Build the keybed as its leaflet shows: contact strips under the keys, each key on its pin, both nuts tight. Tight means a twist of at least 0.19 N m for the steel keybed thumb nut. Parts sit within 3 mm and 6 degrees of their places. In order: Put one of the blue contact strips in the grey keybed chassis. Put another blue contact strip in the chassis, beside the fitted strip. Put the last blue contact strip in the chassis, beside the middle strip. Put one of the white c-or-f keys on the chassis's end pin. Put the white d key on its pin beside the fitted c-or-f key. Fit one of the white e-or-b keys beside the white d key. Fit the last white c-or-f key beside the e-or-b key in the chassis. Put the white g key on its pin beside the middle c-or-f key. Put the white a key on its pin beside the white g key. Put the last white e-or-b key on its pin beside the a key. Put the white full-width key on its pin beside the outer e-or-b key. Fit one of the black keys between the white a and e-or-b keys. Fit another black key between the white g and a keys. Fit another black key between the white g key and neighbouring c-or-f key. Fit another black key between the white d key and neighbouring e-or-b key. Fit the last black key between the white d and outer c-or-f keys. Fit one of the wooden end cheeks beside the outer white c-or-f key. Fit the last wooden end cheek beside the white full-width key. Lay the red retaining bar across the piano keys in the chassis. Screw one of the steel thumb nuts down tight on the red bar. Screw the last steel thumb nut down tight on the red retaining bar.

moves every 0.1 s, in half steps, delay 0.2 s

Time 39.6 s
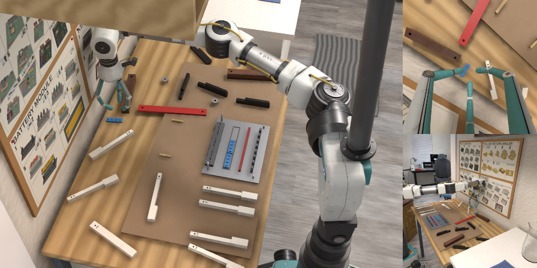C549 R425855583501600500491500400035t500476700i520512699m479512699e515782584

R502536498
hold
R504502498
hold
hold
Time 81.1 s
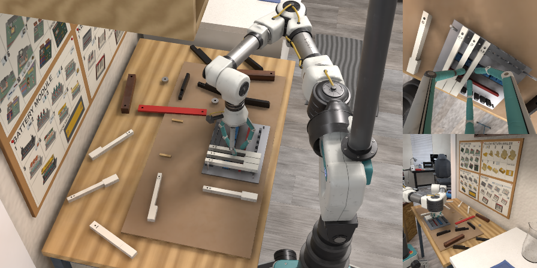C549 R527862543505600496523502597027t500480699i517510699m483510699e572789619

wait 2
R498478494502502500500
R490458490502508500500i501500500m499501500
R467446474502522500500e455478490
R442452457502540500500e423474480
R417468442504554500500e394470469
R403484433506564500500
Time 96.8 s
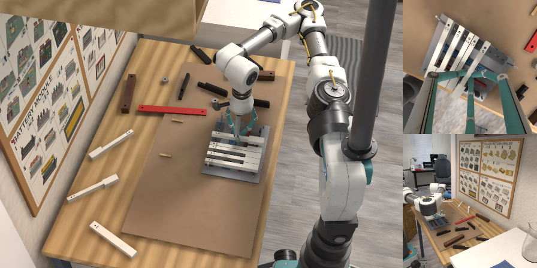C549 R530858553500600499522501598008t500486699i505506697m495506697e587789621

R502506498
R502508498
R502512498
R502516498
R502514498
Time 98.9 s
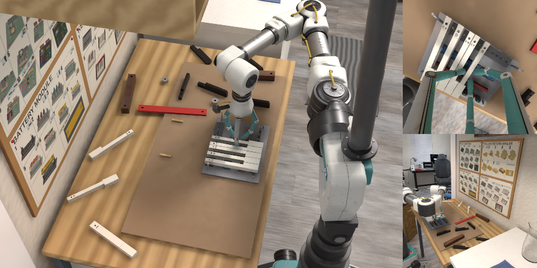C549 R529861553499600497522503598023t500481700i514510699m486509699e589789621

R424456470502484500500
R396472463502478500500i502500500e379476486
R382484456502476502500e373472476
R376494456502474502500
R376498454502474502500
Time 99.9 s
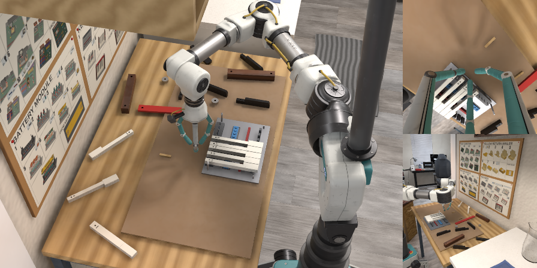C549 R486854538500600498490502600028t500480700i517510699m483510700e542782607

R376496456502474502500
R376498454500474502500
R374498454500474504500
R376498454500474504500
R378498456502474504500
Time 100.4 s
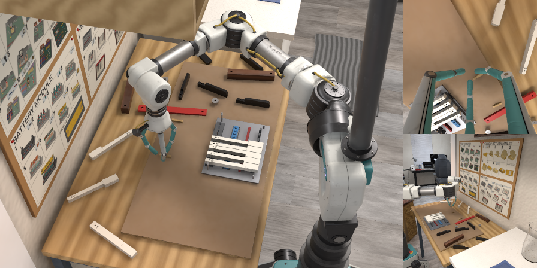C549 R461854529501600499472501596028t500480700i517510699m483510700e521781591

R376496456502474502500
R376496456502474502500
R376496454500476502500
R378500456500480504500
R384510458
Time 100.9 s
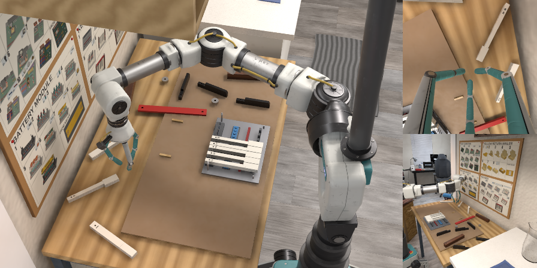C549 R434854520501600500454501589028t500480700i517510699m483510700e505782569

R396522463
R429538473
R461546486
R486536497
hold
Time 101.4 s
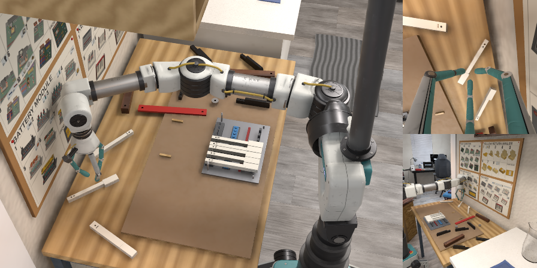C549 R411859512501600499448501585028t500480700i517510699m483510700e496786543

hold
hold
hold
hold
hold
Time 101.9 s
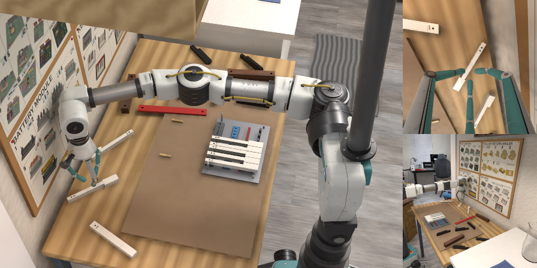C549 R410862512500600500448500586028t500480700i517510699m483510700e495787543

R506496498
hold
hold
hold
R504512498
R504526498
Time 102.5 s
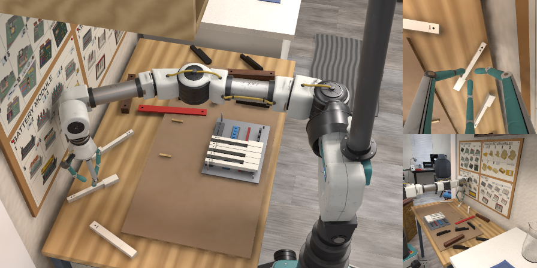C549 R411862512500600500448500586028t500480700i517510699m483510700e496787543

R504538498
R504538498
R504534498
R504528498
hold
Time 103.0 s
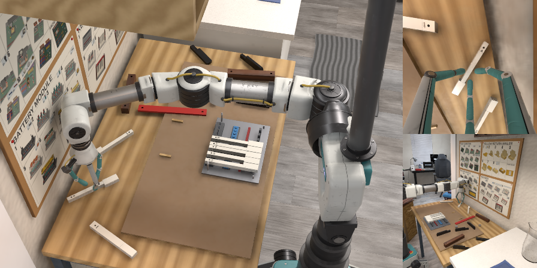C549 R411869512500600500448500586028t500480700i517510699m483510700e496791543

R504506498
hold
Rt500503500i498499500m502498500
Rt500505500i493496500m504497500
Rt500505500i492495500m504497500
Rt500505500i496497500m504497500
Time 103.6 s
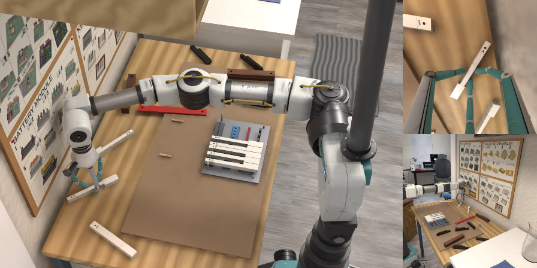C549 R411871512500600500448500586025t500482700i516510699m484509700e496792543

Rt500501500i500499500m505497500
Rt500503499i496497499m503498499
Rt500508497i490494496m507495496
Rt500512496i485491494m511493495
Rt500512496i489491495
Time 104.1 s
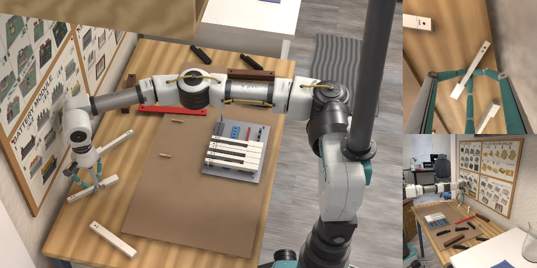C549 R411871512500600500448500586015t500484700i510507700m489507700e496792543

Rt500513495i495491497m506493497
Rt500513496m505493498
Rt500512496i496490497m504492497
Ri497489497
hold
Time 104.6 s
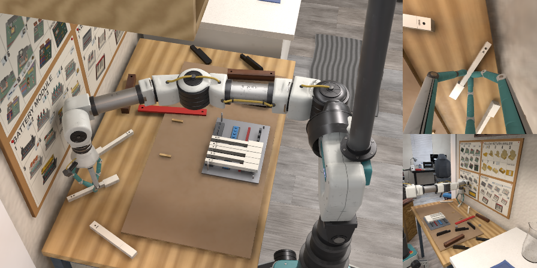C549 R411871512500600500448500586008t500486699i504506698m493506698e496792543

R504494498m503492498
R504476498
R504454498i498489497m502492498
R502428500
R506414500
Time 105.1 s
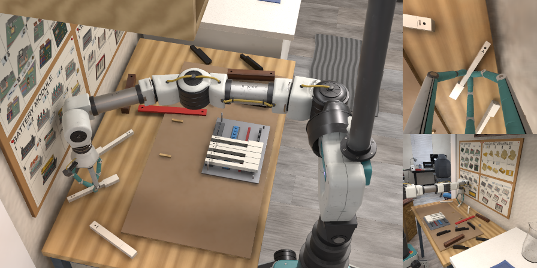C549 R411870512500600500448500586008t500485699i505505698m493505697e496791543

R520410505
R541416512i499489498m501492499
R573440527e529466597
R600466537500502498500e546476624
R618488544500510498500m501491498e556488633
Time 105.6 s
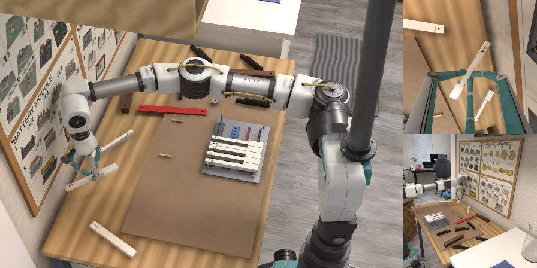C549 R414853513499600500448500586008t500485699i505505698m493505698e498782553

R624496546500516498500e566492627
R626496546500522498500
R626498544500524498500
R626498544500526496500
R626500544500526496500
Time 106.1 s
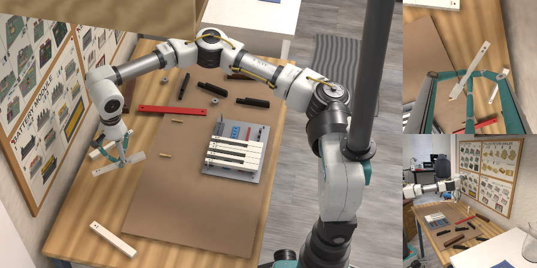C549 R441850524499600500458499591008t500484699i505505698m493504698e512779580

R626498544500526498500
R626498544500526498500
R624498544500526498500
R624498546500526498500
R624498546500526498500t500514495e599508569
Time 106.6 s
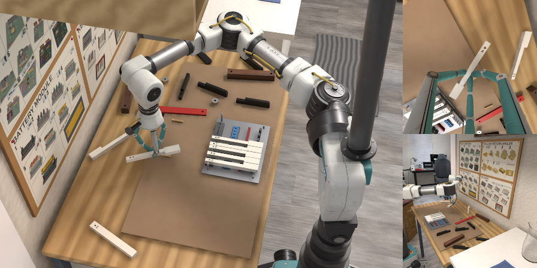C549 R465850533499600500474499597008t500484699i505505698m493504698e530780599

R624496544500526498500e603506563
R624498544500526496500
R624496544500526496500
R624498544500524498500
R624498544500524498500
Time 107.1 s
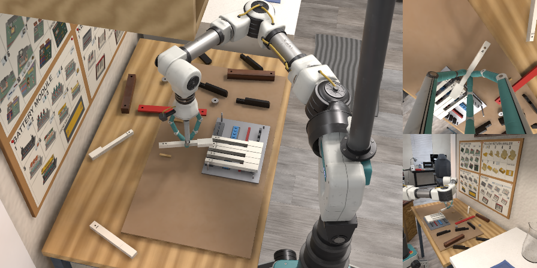C549 R492850544499600500493500600008t500484699i505504698m493504698e552782613

R622498544500526498500
R622498544500526498500
R618504542500524498500
R610514539500522498500
R581530528502516498500
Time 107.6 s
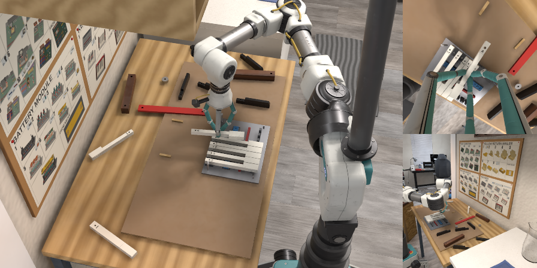C549 R518851554499600500512500599008t500484699i505504698m493504698e580787620

R551542516502510498500
R522534505
R508518500
hold
hold
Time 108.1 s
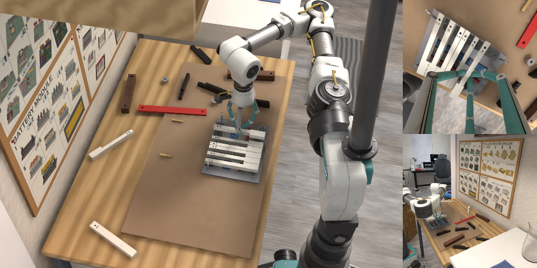C549 R532857559500600500521500598008t500484699i505504698m493504698e594790621

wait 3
R500498496
R498498496
hold
R500498498
hold
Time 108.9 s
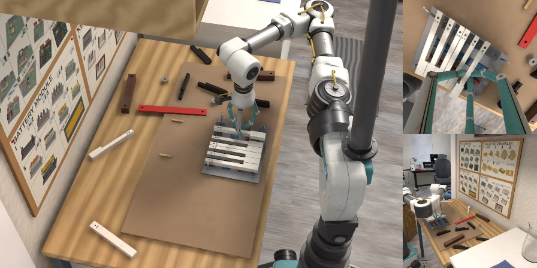C549 R531858559500600500521499598008t500484699i505504698m493504698e594790621

hold
R502500500498500502500e522510499
R502502502496498502500e528510501
R502504502e528510501
R502504500e518504499
R500506498498500500500e512502499
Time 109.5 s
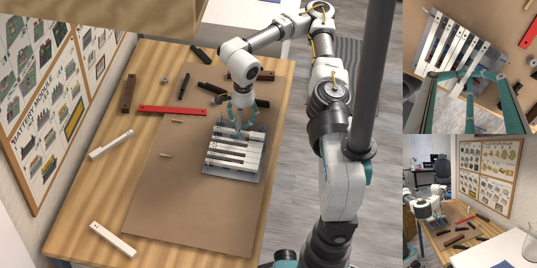C549 R531859560499600499521501598008t500484699i505504698m493504698e596791621

R500508496e510502500
R500510496e510502500
R502514498e510502500
R502512498e510502500
R502508498t500511497i499493499m500494499e510502500
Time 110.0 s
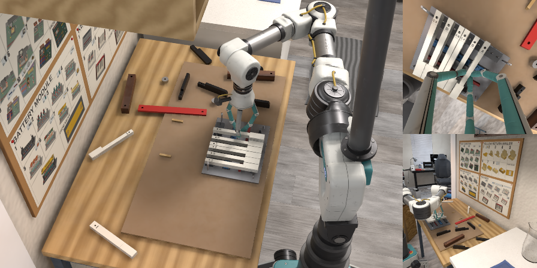C549 R531861560500600498521502598008t500484699i505504698m493504698e596791621

R502504498t500504499i500497500m500498500e510502500
Rt500499500i501500500m499500500e510502500
Rt500499500i501500500m499501500
Rt500499500i502501500m498501500
Rt500498500i503501500m497501500
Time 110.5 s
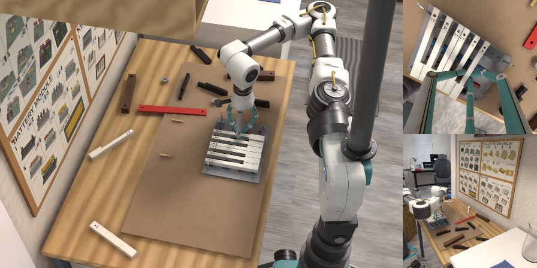C549 R531862560500600498521502598011t500482700i506505698m493505698e597791621

Rt500497500i504502500m496501500
hold
Ri505502500m496502500
Ri504502500
hold
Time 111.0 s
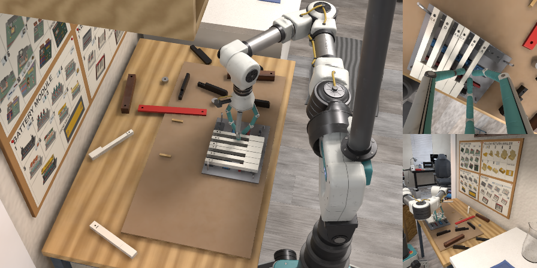C549 R531862560500600498521502598019t500480700i511508698m488507698e597791621

hold
hold
R496476496500504500500t500500499
R486456497500510500500t500498500i502501501m498501501
R458446496502528500500t500499500i503501501m497502501
R430452495502546500500t500500501i503501501
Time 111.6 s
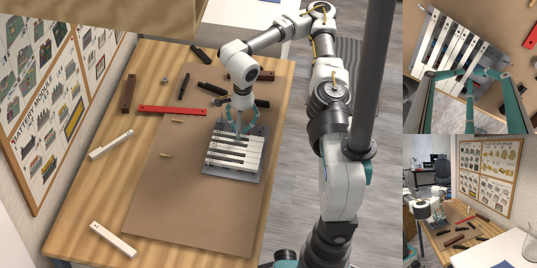C549 R530859560499600498523502597024t500479699i514509698m486508698e596791621

R404470495502562498500t500501500i502500500
R392484493500570498500i502500500e402480495
R388494493500574500500m499500501e403478491
R388496493502576500500e405476485
R388498493502576502500e407480478
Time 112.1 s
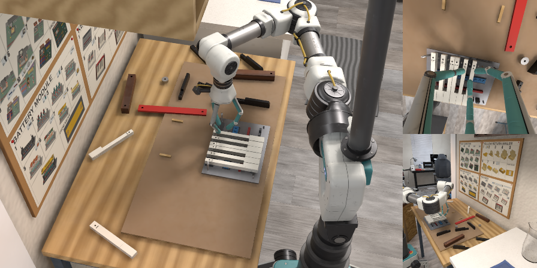C549 R511853559500600498561501579028t500479699i518510699m483510699e576787620

R386498493502576500500e413484478
R386498493502574502500e413486472
R388496493502574502500e416488470
R388498493502574502500e420490468
R388498495500576502500e422490464
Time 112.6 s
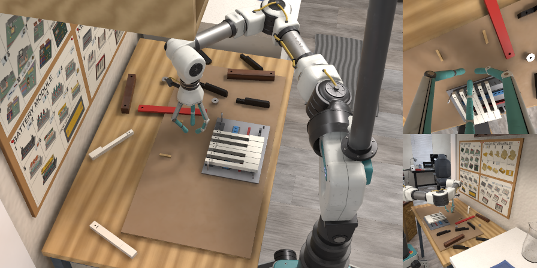C549 R486853558500600499594500534028t500479699i518510699m482510700e555783614

R388498495500576502500
R388496493502576502500
R388496493502574502500
R388496493502574502500
R388498493502574502500
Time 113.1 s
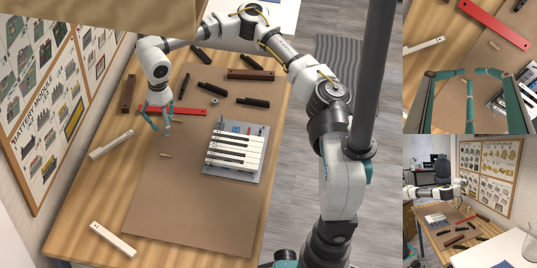C549 R461853557501600500598499478028t500479699i518510699m482510700e536781604

R388498493502574502500
R384498494502568502500
R382498494502560502500
R388510493502540502500
R402524493
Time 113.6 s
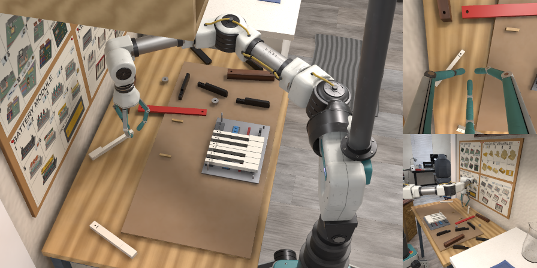C549 R433854556501600500571499429028t500479699i518510699m482510700e518781588

R434538495
R466544498
R490534500
hold
hold
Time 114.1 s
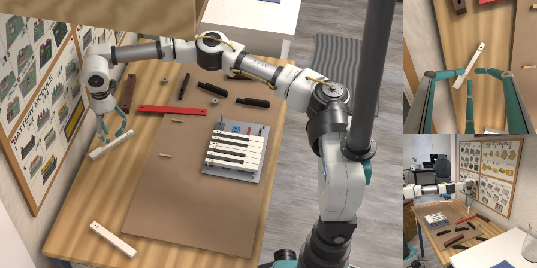C549 R422862555501600501567500426028t500479699i518510699m482510700e509785576

R504498498500500502500
hold
hold
R504510498
R504524496
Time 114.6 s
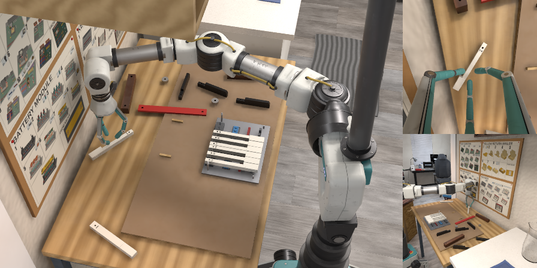C549 R422862556500600500567500426028t500479699i518510699m482510700e509785576

R504536496
R504538496
R504534498
R504528498
R502516498
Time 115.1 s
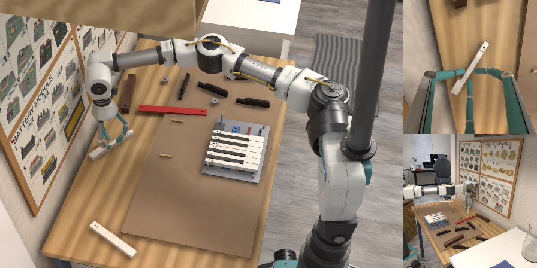C549 R422869555500600500567500426028t500479699i518510699m482510700e509789576

hold
hold
Rt500502500i498499500m503498499
Rt500508500i493496500m505497499
Rt500506500i492495500m505497500
Rt500505500i496498500m504498500
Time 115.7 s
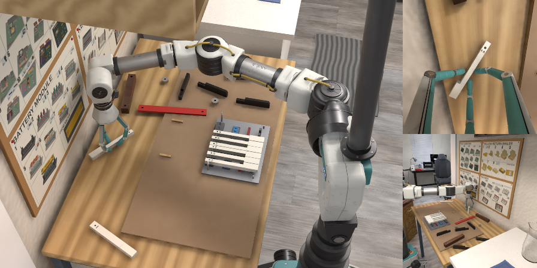C549 R422871555500600500567500426025t500481699i517509699m484509699e509790576

Rt500499500i501501500m504498500
Rt500503499i497498499m502498499
Rt500507497i491494496m506495497
Rt500512496i486491495m512493495
Rt500512496m512492495
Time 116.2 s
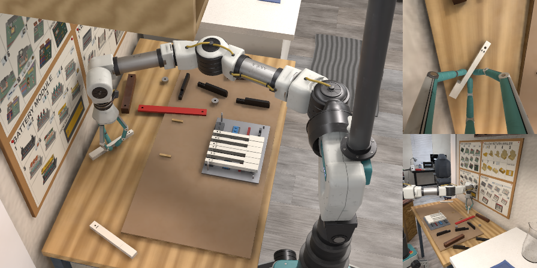C549 R422871555500600500567500426015t500485699i510507699m489507699e509790576

Rt500512496i494492497m508492496
Ri497492498m504492498
Ri497491498m503492498
R504496500
hold
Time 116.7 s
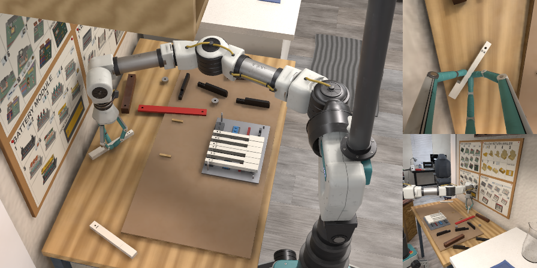C549 R422871555500600500567500426008t500486699i505506698m494506697e509790576

Ri497490497m503491497
R504496498
Ri498490498m502491498
hold
hold
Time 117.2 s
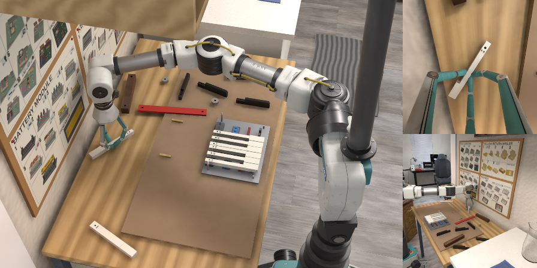C549 R422871555500600500567500426008t500485699i505505698m494505697e509790577

R502474498
R502452498i499490498m501491498e500476498
R502424498
R506412498
R520406499
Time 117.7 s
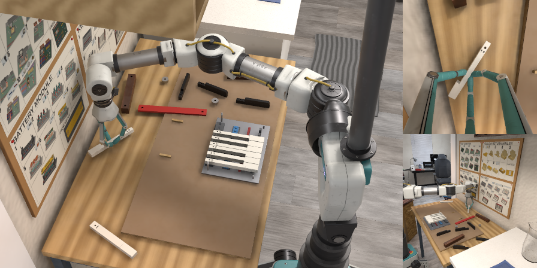C549 R422863555500600500567501426008t500485699i506505698m494505697e509786577

R542414502500498500500
R578440504500490500500
R608468507500478500500i500490498m500491498
R625490510500458498500
R627496510500440498500
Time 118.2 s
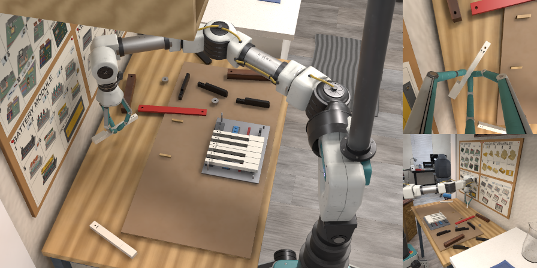C549 R433850556499600501571501429008t500485699i506505698m494505697e518779587

R625496508498428498500
R622496506498424498500
R623496508500424498500e587504562
R623498508500422498500
R623498508500422498500
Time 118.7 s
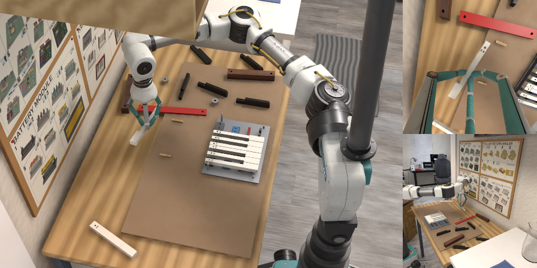C549 R459850559499600500596501472008t500484699i506505698m494505697e537780604

R623498508500422496500
R623496508500424498500
R623496508500424498500
R623498508500424498500
R623498508500424498500
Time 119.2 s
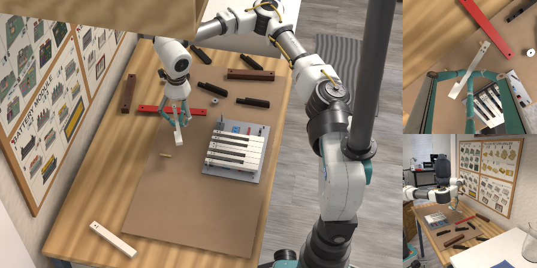C549 R485850561499600500596501529008t500484699i506505698m494505697e557783615

R623498508500422498500
R623496508500422498500t500514495i501491498
R623496508500422498500
R621498508500424498500
R619506508500426498500
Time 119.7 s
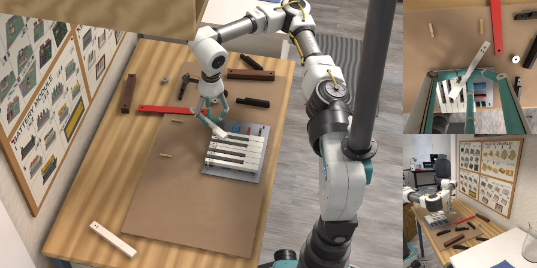C549 R511850564499600500564501576008t500484699i506505697m494505697e580787620

R610514507500430498500
R584530504500446498500
R552540502500466498500
R524534499
hold
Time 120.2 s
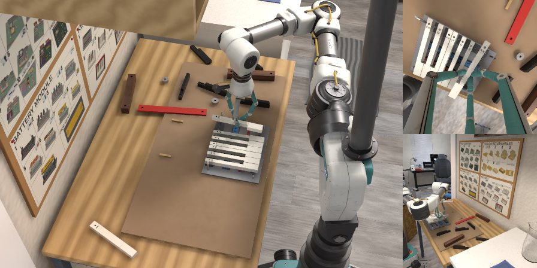C549 R532855566499600500524501597008t500484699i506505697m494505697e601791620

R504504498
hold
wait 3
R500498498
R498498498
hold
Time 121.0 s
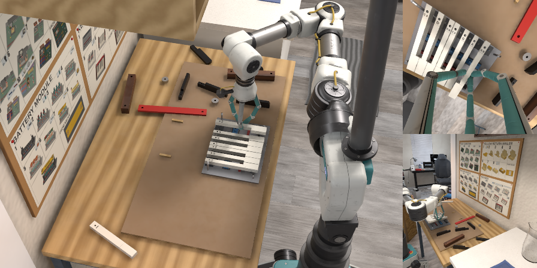C549 R533857566500600499522501598008t500484699i506505697m494505697e603791620

hold
hold
R502500498498498502500e514518499
R502502498e520520499
R502504498498498504500
R502504498
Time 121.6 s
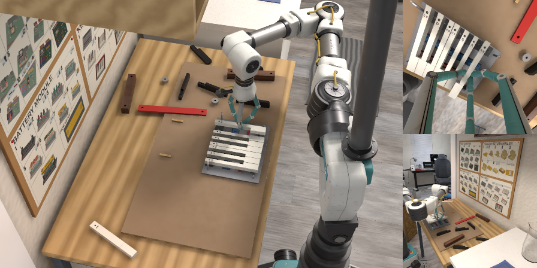C549 R532858566500600499522501598008t500484699i506505697m494505697e603793620

R502506498
R502508498500500500500
R502514498
R502516498
R502514498
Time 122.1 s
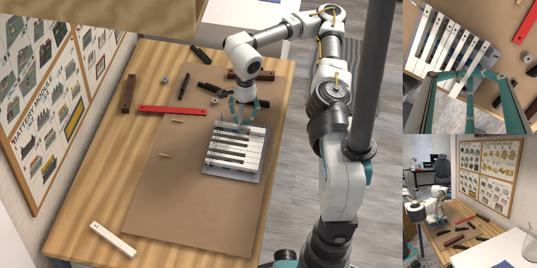C549 R532859566498600498521502598008t500484699i506505697m494505697e604793620

R502510498t500511496i500494499m500494499
Rt500504499i500498500m500498500
Rt500499500i501500500m499500500
Rt500499500i502500500m499500500
Rt500498500i502501500m498501500
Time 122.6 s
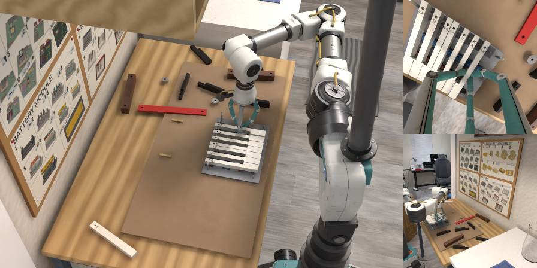C549 R533862566499600498521502598009t500484699i506505698m494505697e605793620

Rt500498500i503501500m497501500
Rt500498500i503501500m497501500
Ri504502500m496502500
Ri505502501m495502501
Rt500501500
